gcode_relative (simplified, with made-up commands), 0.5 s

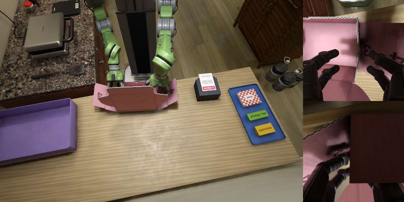R 537 -115 46, 75 -2 -66, 2 100 0, 0, tips 19 -5 146, 18 7 147, -18 6 145, -18 -6 146. L 544 114 100, 0 -14 -99, 1 99 -14, 58, tips 18 37 146, 18 -37 146, -18 -38 147, -18 37 147. Base. Camera 987 109 897, -43 -3 -90, 3 100 -4

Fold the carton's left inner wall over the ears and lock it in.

T2 G91 G1 X-0.1 Y69.5 Z25.7 A8.7 B-0.1 C0.4 S57.8
